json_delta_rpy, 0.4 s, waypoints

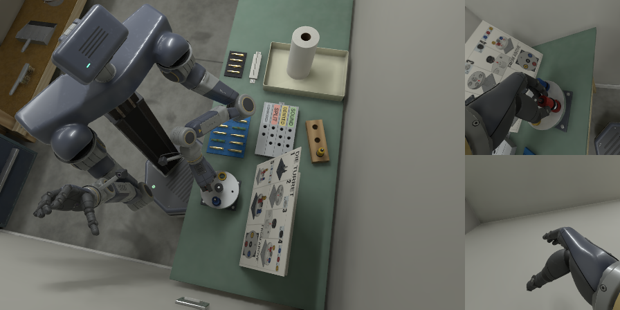R 350 -304 616, 82 -26 50, -52 -1 85, 96, tips 15 -12 123, 21 106 124, 4 106 125, -13 107 122, -28 104 102. L 370 -16 132, 0 0 -100, -94 34 0, 19, tips 15 -30 124, 23 -63 125, 6 -64 125, -10 -43 56, -22 -42 51. Base. Camera 700 -117 1271, -26 21 -94, 75 66 -6

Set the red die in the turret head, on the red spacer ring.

{"right": {"position": {"x": -0.2, "y": 0.2, "z": 0.1}, "thumb": {"thumb_x": 0.0, "thumb_y": 0.1, "thumb_z": 0.0}, "ring": {"ring_x": 0.0, "ring_y": -0.1, "ring_z": 0.0}}, "left": {"position": {"x": 0.1, "y": -0.3, "z": -11.8}, "grip": 0.04, "thumb": {"thumb_x": 0.9, "thumb_y": -16.3, "thumb_z": -5.2}, "index": {"index_x": -0.8, "index_y": 9.0, "index_z": -2.3}, "middle": {"middle_x": 0.0, "middle_y": 6.0, "middle_z": -2.0}, "ring": {"ring_x": -0.2, "ring_y": 0.3, "ring_z": 0.1}, "little": {"little_x": 0.4, "little_y": 0.0, "little_z": -0.1}}, "base": {"forward": 0.0, "left": -0.1, "turn_left": 0.0}}
